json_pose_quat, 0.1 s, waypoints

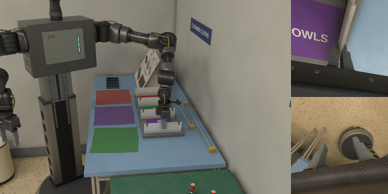R 390 -370 974, 0 0 -100, -86 -51 1, 60. L 502 383 861, 0 -1 -100, 89 -46 0, 5. Base. Camera 1581 -491 1662, -75 52 -41, 57 82 1
{"right": {"position": [0.390, -0.370, 0.974], "rotation": [0.002, 0.868, -0.496, -0.001], "gripper": 0.060}, "left": {"position": [0.502, 0.383, 0.861], "rotation": [0.003, 0.855, 0.518, -0.003], "gripper": 0.005}, "base": [0.000, 0.000, 0.000]}

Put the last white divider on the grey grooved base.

{"right": {"rotation": [-0.002, 0.869, -0.494, -0.002]}, "left": {"position": [0.501, 0.383, 0.860], "rotation": [0.005, 0.855, 0.518, -0.003], "gripper": 0.045}}
